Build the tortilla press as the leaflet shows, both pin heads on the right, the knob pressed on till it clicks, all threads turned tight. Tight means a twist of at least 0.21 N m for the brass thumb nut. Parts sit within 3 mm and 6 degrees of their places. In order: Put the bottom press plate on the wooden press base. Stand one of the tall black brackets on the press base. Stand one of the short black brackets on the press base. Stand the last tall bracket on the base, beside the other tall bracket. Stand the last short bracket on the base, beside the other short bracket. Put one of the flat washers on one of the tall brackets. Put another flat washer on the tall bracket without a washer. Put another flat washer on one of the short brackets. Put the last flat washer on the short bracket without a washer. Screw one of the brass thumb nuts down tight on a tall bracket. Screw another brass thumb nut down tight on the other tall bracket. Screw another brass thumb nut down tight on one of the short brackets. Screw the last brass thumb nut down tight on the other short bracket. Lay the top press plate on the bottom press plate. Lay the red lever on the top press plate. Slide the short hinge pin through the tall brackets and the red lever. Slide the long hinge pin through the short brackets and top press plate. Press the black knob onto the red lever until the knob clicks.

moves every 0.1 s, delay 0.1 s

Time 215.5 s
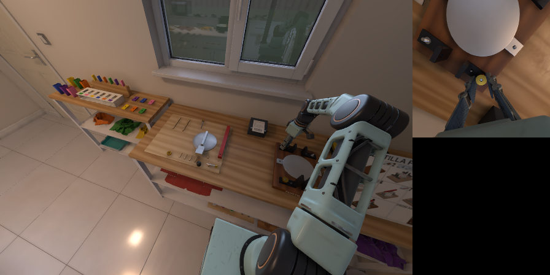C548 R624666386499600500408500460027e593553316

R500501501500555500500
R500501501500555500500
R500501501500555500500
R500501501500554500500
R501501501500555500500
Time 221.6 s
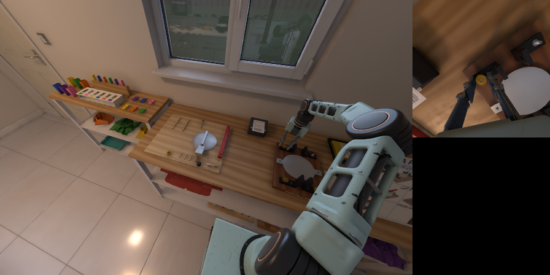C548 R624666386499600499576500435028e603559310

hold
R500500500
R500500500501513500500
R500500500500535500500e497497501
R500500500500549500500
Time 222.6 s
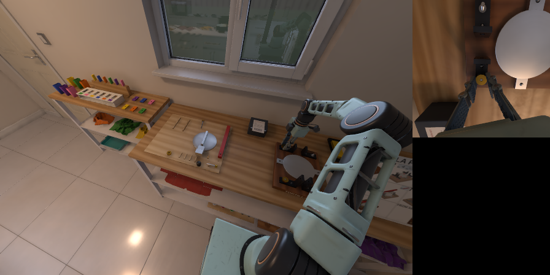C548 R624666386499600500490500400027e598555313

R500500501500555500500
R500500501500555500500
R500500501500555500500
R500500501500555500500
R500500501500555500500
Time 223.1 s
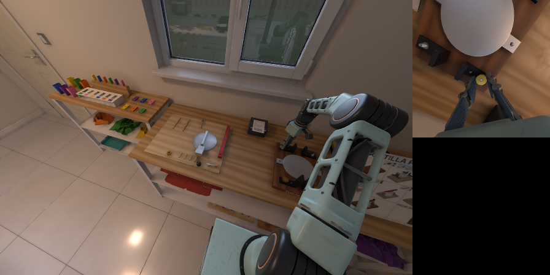C548 R624666386500600500405500467027e591552317

R500500501500555500500
R500500501500555500500
R501500501500554500500
R501500501500554500500
R501500501500554500500
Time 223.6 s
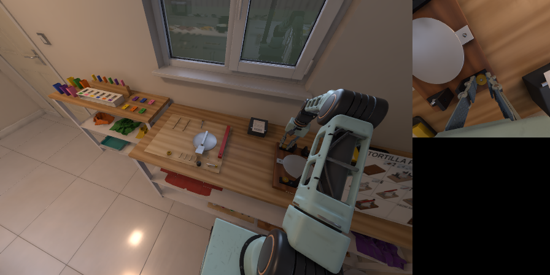C548 R624666386500600500424500565027e584551321

R501500501500555500500
R501500501500555500500
R501500501500555500500
R501500500500555500500
R501500500500555500500
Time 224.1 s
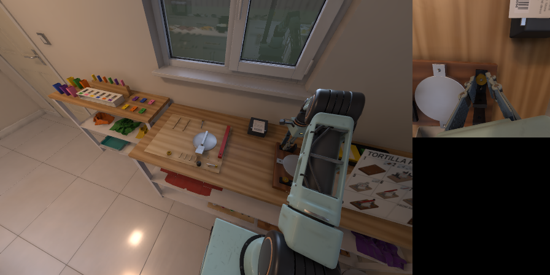C548 R624666386500600500517500599027e577552325

R501500500500555500500
R501500500500555500500
R501500500499555500500
R501500500499554500500
R500500500499554500500
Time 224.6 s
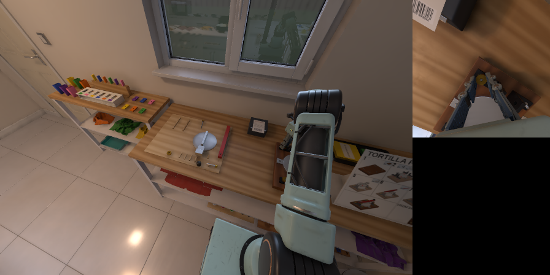C548 R624666386500600500590500544027e571555329

R500500500500550500500
R500500500500543500500
R500500500500536500500
R500500500500530500500
R500500500500522500500
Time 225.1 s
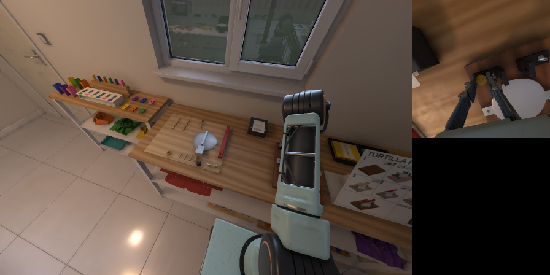C548 R624666386500600500590500456027e566558332

hold
R500500499499504500490
hold
hold
hold
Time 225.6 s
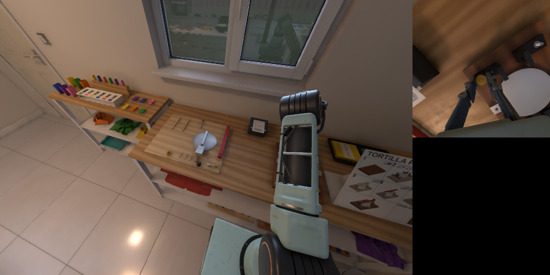C548 R624666386500600500577500436027e566558332

hold
hold
R499500499500501500500
hold
hold
R500500499500501500510
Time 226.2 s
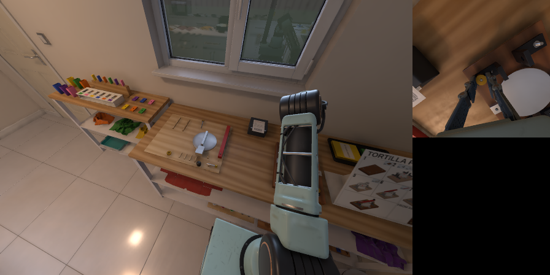C548 R624666386500600500577500436027e565558332

R500500500500501500509
hold
hold
R499500500500497500500
R500500500500478500500
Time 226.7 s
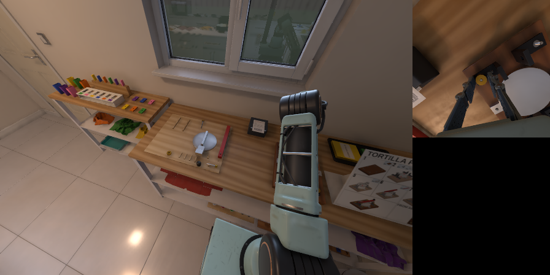C548 R624666386500600500576500435036e565558332

R500499500500459500500
R501499500500451500500
R500499500500452500484
R500500500500470500500
R500500500500490500500
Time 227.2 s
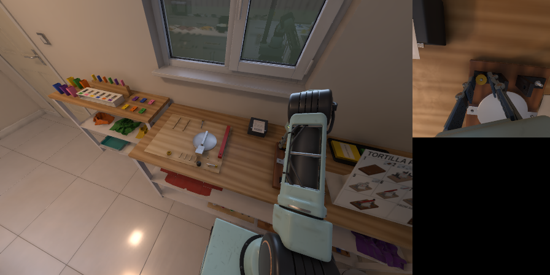C548 R624666386500600499600500499036e569556330

hold
hold
hold
R500500500500502500500
R500500500500512500490
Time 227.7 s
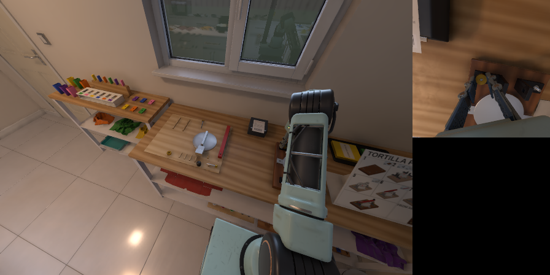C548 R624666386500600499600500508027e569556330

R500500500500521500500
R500500500500517500500
hold
hold
hold
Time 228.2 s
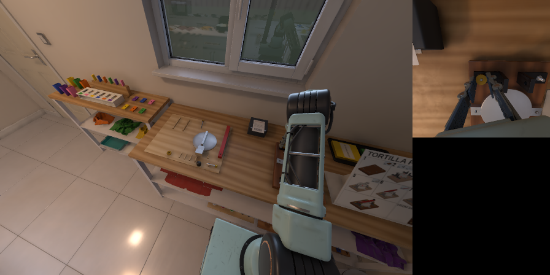C548 R624666386500600499599500489028e568556330

hold
R500500500500502500510
R500500500500502500508
R500500500500501500500
hold
R500495500
R500487500
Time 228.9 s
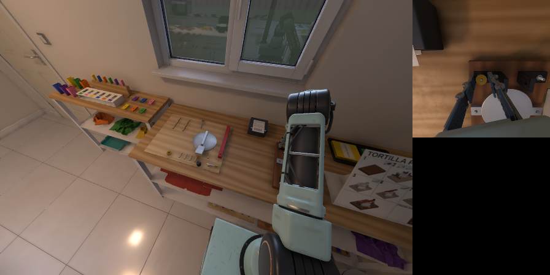C548 R624666386500600499599500488036e568556331

R492480499500494500500
R478477499500483500500
R464479499500474500505
R453484498500468500500
R448490498500466500500
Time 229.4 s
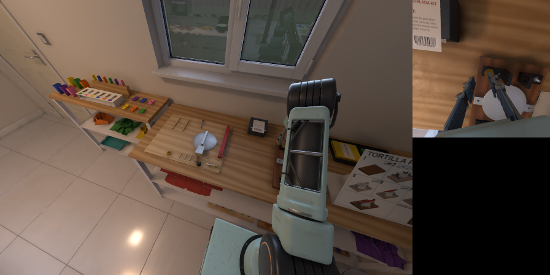C548 R615656386500600500599500510036e563546327

R447495498499466500500
R446498498499465500500
R446499498500466500500e483482489
R446500498500466500500
R446501498499466500500
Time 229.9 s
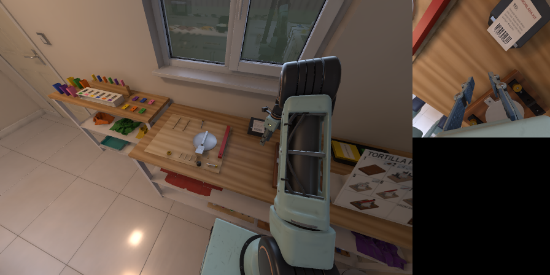C548 R589653385501600500576500565041e550534321

R446502498499466500500
R447502498500466501500
R446503498500466501500
R446503498500466500500
R446503498499466500500
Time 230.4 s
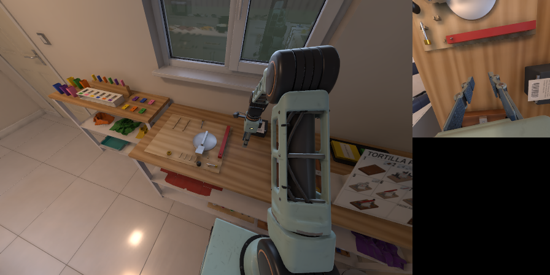C548 R556654384501600500514500599041e541529318

R447503498499466500500
R446503498500465501500
R446503498500466501500
R446502498500466500500
R447503498500466500500
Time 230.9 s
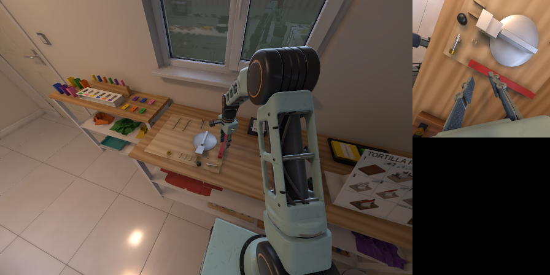C548 R529656383501600500456500590041e532529317

R446503497500466501500
R446503498500466501500
R446503498500466500500
R447503498500466500500
R446503498500466501500
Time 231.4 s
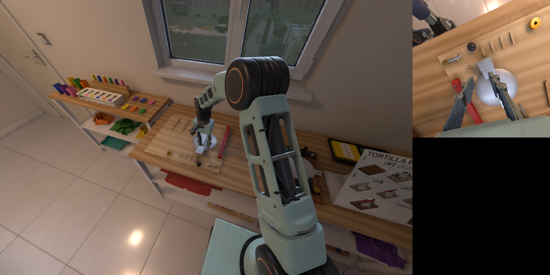C548 R497658383501600500408501538041e523533319

R447504498500466501500
R446505497500466500500
R446505498500466500500
R448506498500467501500
R451508498501468501500
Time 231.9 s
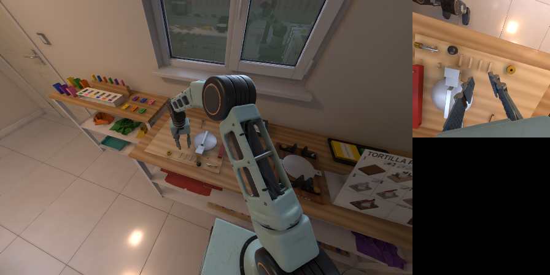C548 R470660382501600500402501480041e512544322

R457509498501472501500
R465509499500477500500
R477509500500483500500
R487509500501489501500
R494506500501494501500
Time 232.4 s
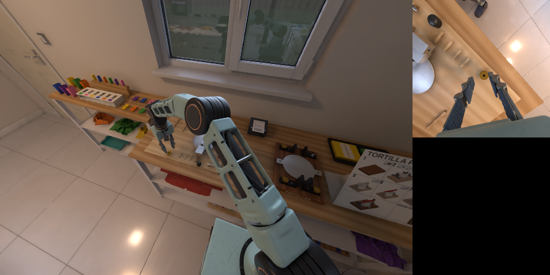C548 R446665381501600499427500431041e501557325

hold
hold
R500500500
hold
hold
R500506500499502500500
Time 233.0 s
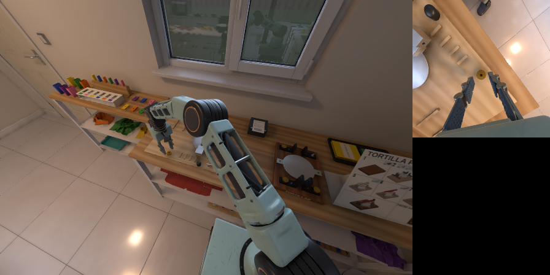C548 R444666381500600500431500428041e500558325

R500513500499504500500
R500516500500504500500
R501515499
R500511500500501500500
R500509500
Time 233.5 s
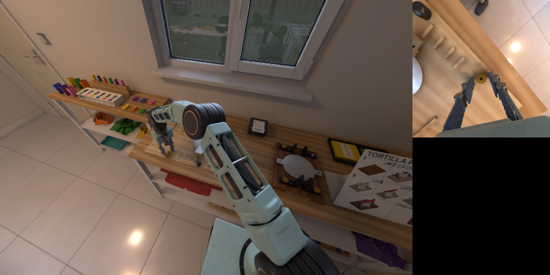C548 R445673381500600500428500431041e499562326

R500505500
hold
hold
R500500500500500500478
hold
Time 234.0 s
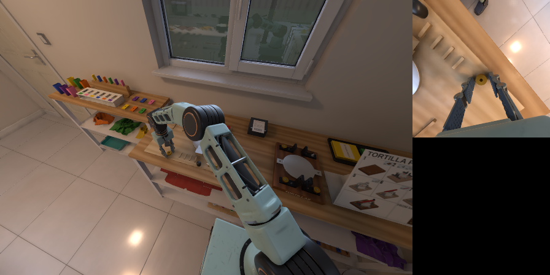C548 R444675381500600500427500431041e499564326

hold
hold
hold
hold
hold
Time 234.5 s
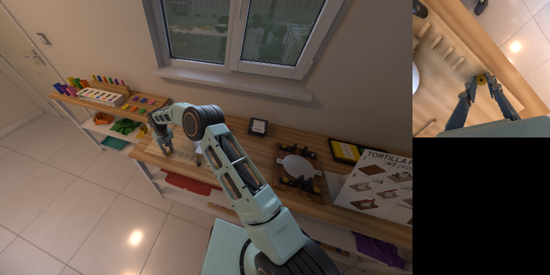C548 R444675381500600499427500431026e499564326

R500499500500500500492
hold
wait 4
R502492500500499500500
R507483500500497500500
R522477499500494500500e521475501
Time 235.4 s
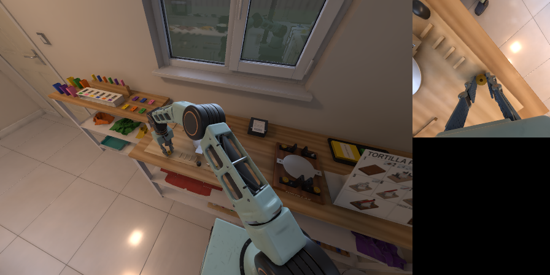C548 R445674381500600500428500431026e499563326

R537478498500491500500
R548481499499490500500
R553485498499489500500
R554489498499488499500
R555491498500488499500
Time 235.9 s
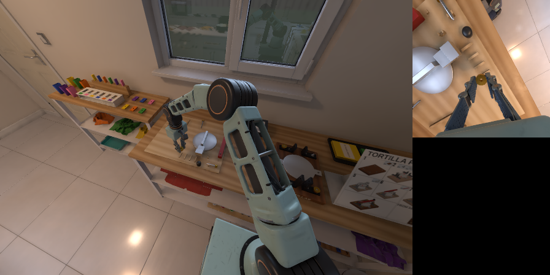C548 R468662380500600500442500419026e516546325

R556493498500489499500
R556493498499489500500
R555494498499489500500
R555495498500488499500
R555495498500488499500
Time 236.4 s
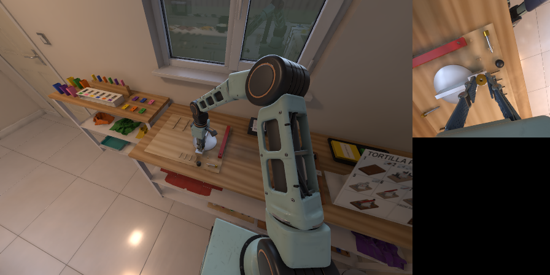C548 R496659378500600500459500409026e536535322

R555495498499489500500
R555496498499489500500
R556496498500488499500
R556497498500489499500
R556497498500489500500
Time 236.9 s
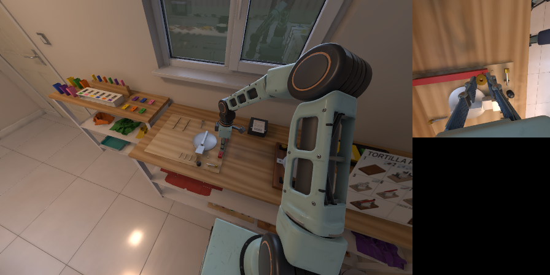C548 R529656377500600500483500402026e555529317

R556496498500488500500e535499488
R556495498500488499500e534500487
R555496498500489499500
R555497498500489500500
R555496498500489500500
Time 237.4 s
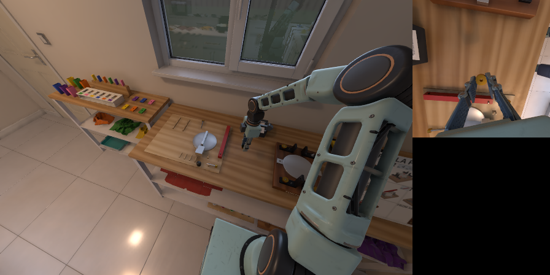C548 R560654375500600500504500400026e573529310

R556496498500489499500
R555496499500488499500
R555496498500488499500
R556496498500489500500
R555496498500489500500
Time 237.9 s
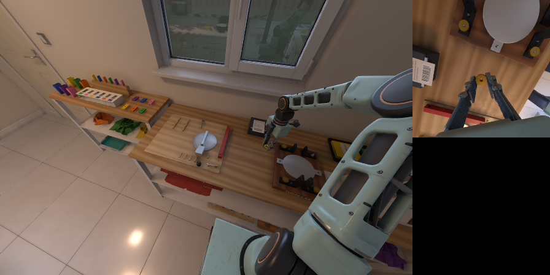C548 R591652374500600500526500404026e588532302

R555497498500488499500
R555497498500488499500
R555497498500489499500
R556497498500489500500
R556498498500489500500
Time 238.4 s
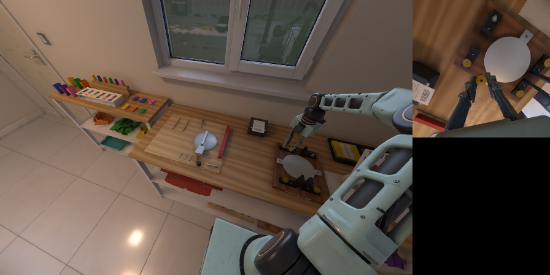C548 R621650372500600499547500412026e601539297

R556499498500488499500
R554500498501488499500
R553501498501489499500
R548503498500491499500
R540505499500492499500
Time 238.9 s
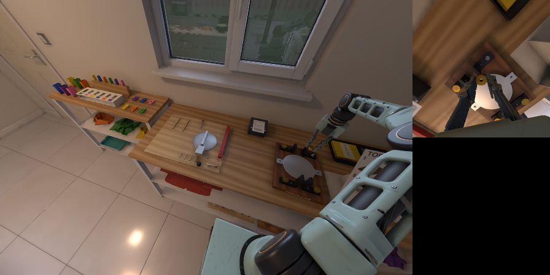C548 R651650371499600500565500424026e611553296

R527508499500494499500
R516511499500496499500
R506512500
R501509501
R499505501
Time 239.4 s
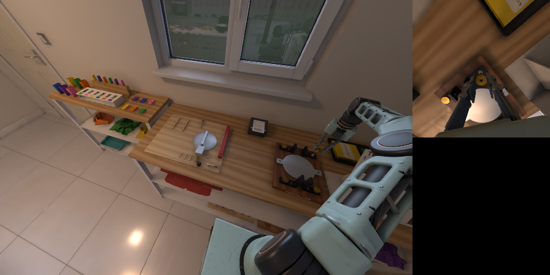C548 R662655370500600500571500429026e614565299

hold
hold
hold
R500506500500497500500
R500514500500494500500
R500517501500494500500
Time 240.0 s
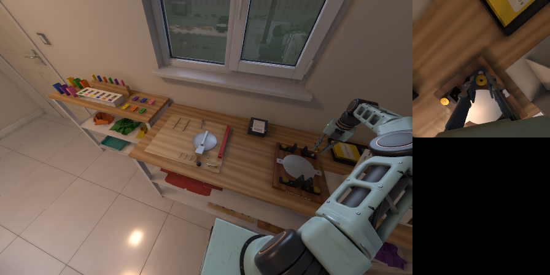C548 R662657370500600500572500430026e614566300

R500514501500495500500
R501511500
R501510500
R500508500
R500507500
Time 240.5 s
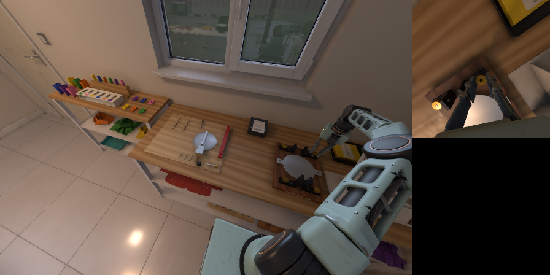C548 R662664371500600500577500436026e615570301

hold
hold
R500500500500523500500
R500500500500547500500e499499502
R500500500500555500500
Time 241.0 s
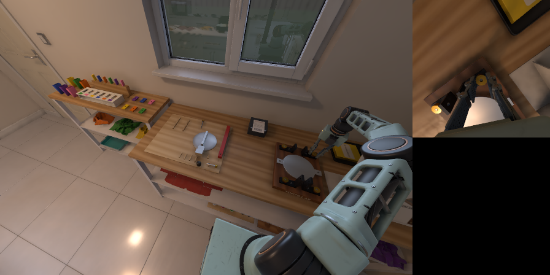C548 R662666371500600500567500426026e614571301

R500500500500555500500
R500500500500556500500
R500500500500556500500
R500500500500556500500
R500500500500555500500
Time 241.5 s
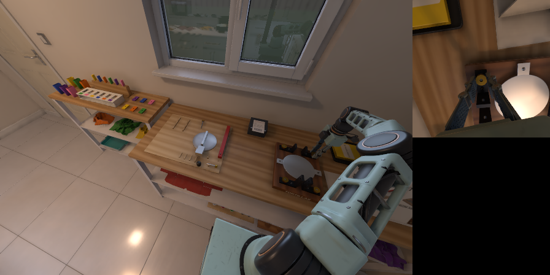C548 R662666370500600499469499405026e612569303

R500500501500555500500
R500500501500556500500
R501500501500555500500
R501500501500556500500
R501500501500556500500
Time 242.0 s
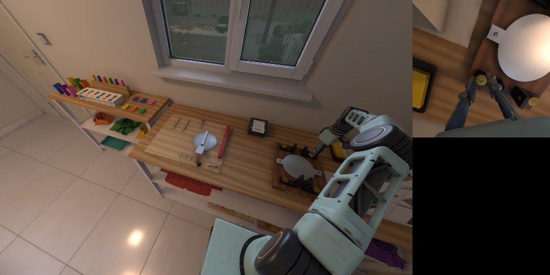C548 R662666370500600499402500480026e610567307

R501500501500555500500
R501500501500556500500e497500503
R501500500500555500500
R501500500500555500500
R501500500500556500500
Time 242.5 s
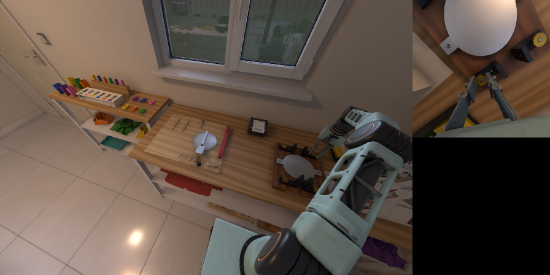C548 R662666370499600499427500568026e607566309

R501500500500556500500
R501500500500555500500
R501500500500556500500
R501500500500556500500
R501500500500556500500
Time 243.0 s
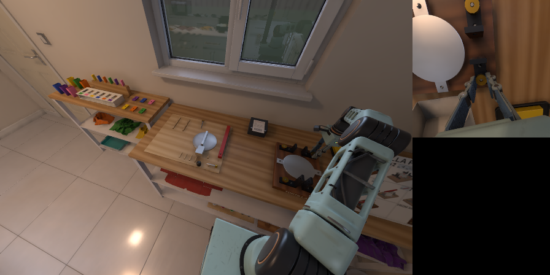C548 R662666371499600500533500594026e604566312

R501500500500555500500
R501500500500555500500
R501500500500556500500
R501500500500556500500
R500500500500556500500
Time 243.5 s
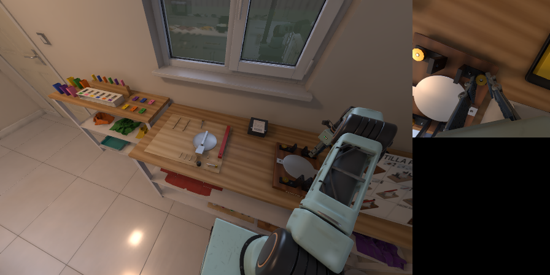C548 R662666371500600500598500518026e600565316

R500500500500556500500
R500500500500552500500
R500500500500533500500
hold
hold
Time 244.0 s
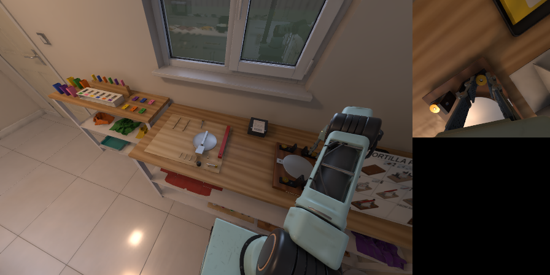C548 R662666371500600500574500433026e596566319

R500500500500500500500
hold
R500500500500500500510
hold
hold
hold
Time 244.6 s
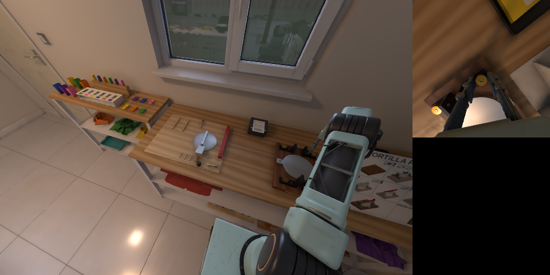C548 R662666371501600500573500432037e596566319

R500500500500496500500
R500500500500477500500e506498495
R500500500500456501500
R501499499500447500500
R500500499500445500500
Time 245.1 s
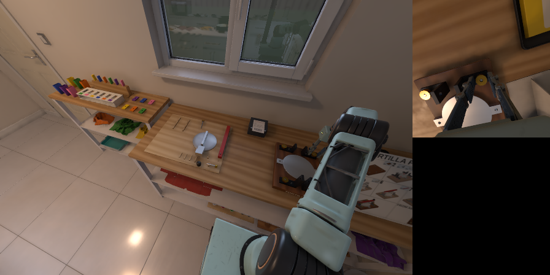C548 R662666371500600500596500470036e598566317

R499499500500445500500
R500500500500445500500
R500499500500445500500
R500499500500444500500
R501499500500445500500
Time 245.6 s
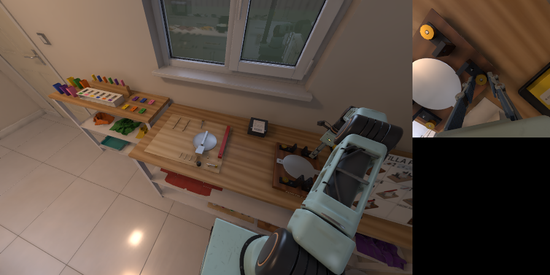C548 R662666370500600500573500568036e602565314

R500500500500445500500
R500500500500445500500
R500500500500444500500
R500500500500444500500
R500500500500445500500
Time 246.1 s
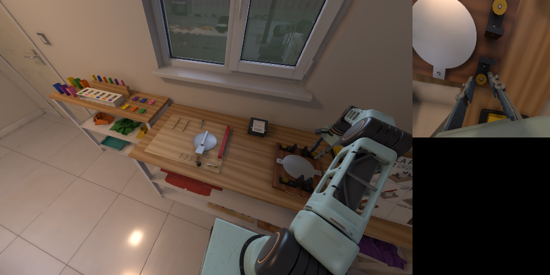C548 R662666371500600500488500599036e605565311

R500500500500445500500
R500500500500446500500
R500500500500445500500e508503492
R500500500500444500500
R500500500500445500500
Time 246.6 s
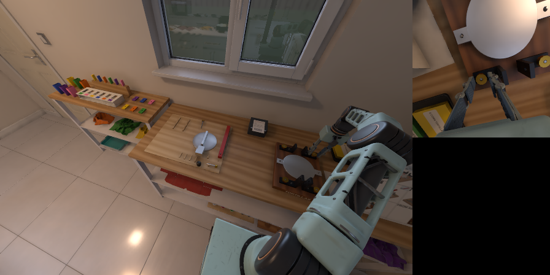C548 R662666370500600500404500529036e608566308

R500500500500445500500
R500500500500445500500
R500500500500445500500
R500500500500445500500
R500500500500445500500
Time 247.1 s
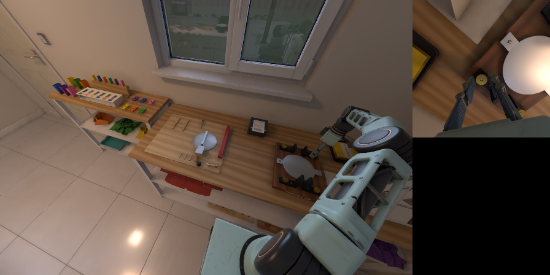C548 R662666370500600499427499432036e611568305

R500500500500445500500
R500500500500445500500
R500500500500445500500
R500500500500445500500
R500500500501445500500e507504492
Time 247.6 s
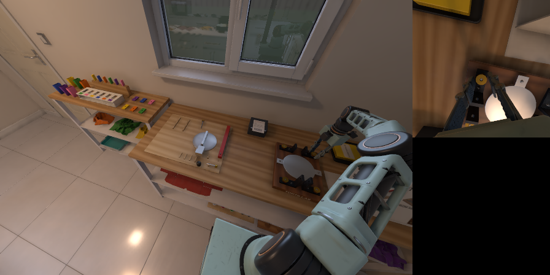C548 R662666370500600499522499402036e613570303

R500501500501449500483
R501500500500468500500
hold
R499500500
hold
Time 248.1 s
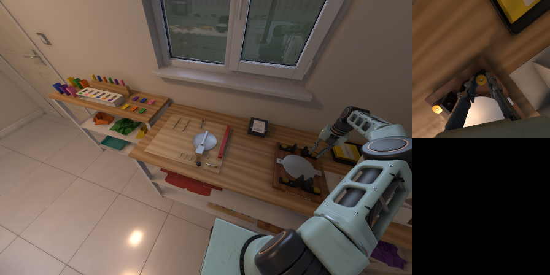C548 R662666371500600500573500432027e615572301

hold
R500500499500504500491
R500500499500523500500
R500500499500544500500
R500500500500554500500
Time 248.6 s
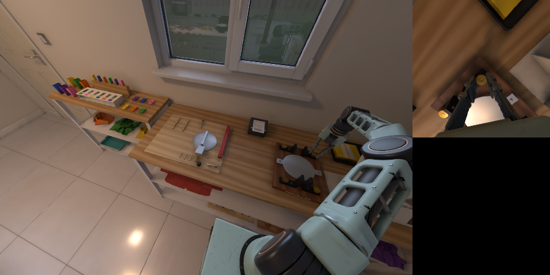C548 R662666371500600500563500422027e615571301

R500500500500556500500
R500500500500556500500
R500500500500555500500
R500500500500555500500
R500500500500555500500e498499504
